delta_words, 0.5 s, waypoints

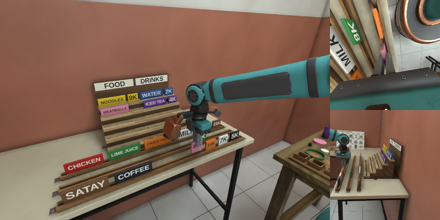R 127 411 580, 0 100 0, 45 0 -89, 7. Base. Camera 463, -1 40 92, 100 2 0

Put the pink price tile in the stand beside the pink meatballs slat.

R left 142 up 77 away 112 close 7 B500500500
